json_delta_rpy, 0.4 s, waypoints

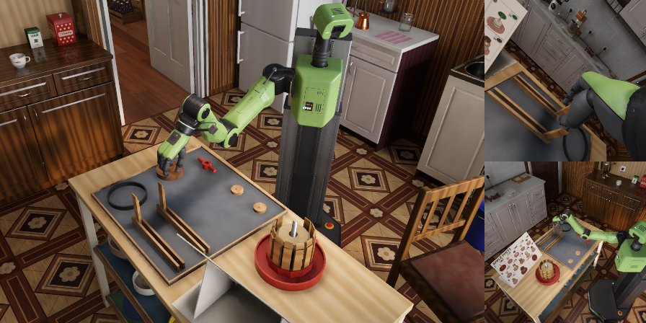R 646 -416 238, -2 -10 -99, 87 -49 3, 15, tips 15 26 124, 15 67 125, 6 43 74, -10 41 66. Base. Camera 1679 -8 1093, -79 -14 -59, -20 98 3

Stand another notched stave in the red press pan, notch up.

{"arm": {"position": {"x": -0.2, "y": 0.6, "z": 0.3}, "rotation": {"roll": 0.1, "pitch": -0.1, "yaw": 0.1}, "thumb": {"thumb_x": 0.2, "thumb_y": 0.5, "thumb_z": 0.0}, "index": {"index_x": -0.1, "index_y": 0.2, "index_z": 0.0}, "middle": {"middle_x": -0.1, "middle_y": -0.1, "middle_z": 0.0}, "ring": {"ring_x": 0.0, "ring_y": 0.0, "ring_z": 0.1}}, "base": {"forward": 0.3, "left": 0.0, "turn_left": -5.6}}
